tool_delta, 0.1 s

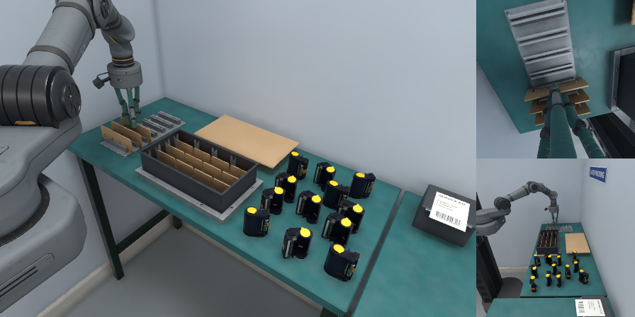R -340 546 963, -1 100 -1, 100 1 -10, 21. Base. Camera 613, 2 58 81, 100 -4 0

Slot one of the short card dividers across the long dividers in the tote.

R500500500500500500479
